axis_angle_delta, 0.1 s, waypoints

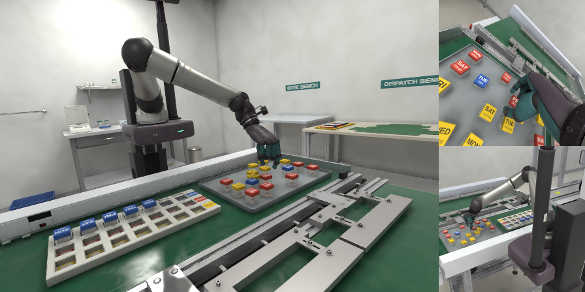R 582 192 65, 0 0 -100, 100 2 0, 20, tips 15 22 124, 15 72 125, 6 43 74, -10 40 66, -21 39 60. Base. Camera 1067 -345 286, -80 56 -21, 59 81 -8

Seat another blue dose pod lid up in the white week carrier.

position: 0.2 4.2 0.2; rotation: -0.07 -0.01 -1.00 2.4; gripper: 2.1; thumb: 0.0 0.0 0.0; index: 0.0 -0.2 0.0; middle: 0.0 0.1 -0.1; ring: 0.0 0.0 -0.1; little: 0.0 0.0 0.0
base: -0.1 0.0 0.0
